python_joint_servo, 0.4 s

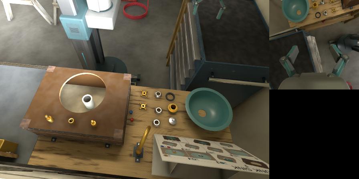R joints 18 111 97 120 -24 -105 -102, 641 -282 381, -4 -40 -92, -97 22 -5, 96. Torso joints 632. Camera 362 -970 823, -3 49 -87, 99 11 3
arm.servo_j([0.309, 1.944, 0.097, 0.120, -0.417, -1.835, -1.775])
arm.gripper.move(0.096)
torso.move(0.632)

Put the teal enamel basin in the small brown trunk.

arm.servo_j([0.334, 1.927, 0.096, 0.119, -0.394, -1.800, -1.760])
arm.gripper.move(0.056)
